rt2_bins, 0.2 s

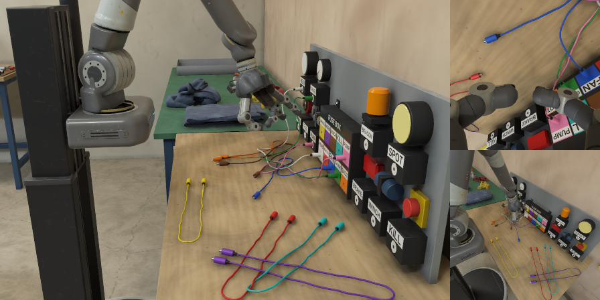R 494 52 196, 26 -18 -95, 77 63 9, 16, tips 0 -20 158, 30 118 163, 0 19 160, -30 124 157. Base. Camera 294 -1254 573, 6 95 -32, 100 -7 -1

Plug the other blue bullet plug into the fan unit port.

0 120 121 123 126 129 77 229 128 128 128 128 129 127 128 128 128 128 128 128 128 128 128
